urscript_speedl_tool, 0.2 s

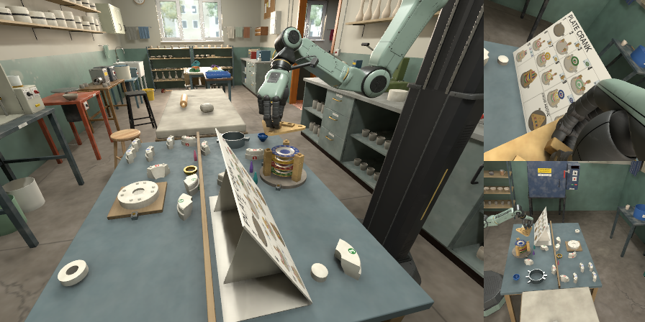R 113 241 709, 5 100 6, -53 8 -85, 8, tips 20 42 148, 31 69 150, 10 69 149, -13 52 68. Base. Camera 501, 0 48 88, 100 1 0

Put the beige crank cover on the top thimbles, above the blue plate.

speedl(in_tool([-0.023, -0.103, -0.006, 0.02, 0.07, 1.14]), a=5)
rq_move(255)
set_thumb([0.000, 0.000, 0.000])
set_index([0.000, 0.000, 0.000])
set_middle([0.000, 0.000, 0.000])
set_ring([0.000, 0.000, 0.000])
set_base([0.000, 0.000, 0.00])
